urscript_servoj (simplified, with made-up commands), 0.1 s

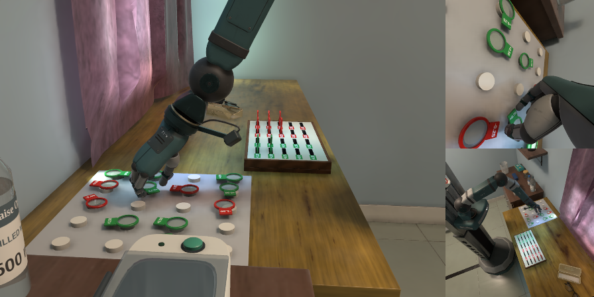R joints -32 67 86 -10 -57, 607 320 27, 44 -32 -84, 25 94 -23, 18, tips 15 24 124, 15 70 125, 6 44 74. Torso joints 714. Base. Camera 85 833 354, 54 -77 -33, -82 -58 0
servoj([-0.5601, 1.1695, 1.5054, -0.1658, -0.9880])
rq_move(208)
set_thumb([0.015, 0.024, 0.124])
set_index([0.015, 0.070, 0.125])
set_middle([0.006, 0.044, 0.074])
set_torso([0.714])
set_base([0.000, 0.000, 0.0000])

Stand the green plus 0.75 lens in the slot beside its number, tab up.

servoj([-0.5582, 1.2194, 1.6263, -0.6093, -0.9873])
rq_move(210)
set_thumb([0.015, 0.026, 0.124])
set_index([0.015, 0.070, 0.126])
